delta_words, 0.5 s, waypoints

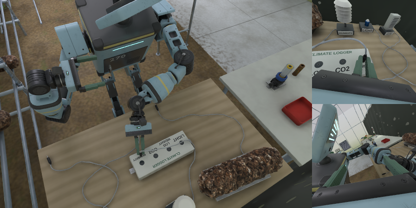R -207 555 528, 91 9 39, 36 25 -90, 110. L -39 809 298, 11 54 -83, -99 -1 -14, 10. Base. Camera 1768, 3 83 56, 100 -3 0

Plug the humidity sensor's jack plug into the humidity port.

R right 0 L right 4 down 2 near 10 tipaway 0 close 10 B500501500
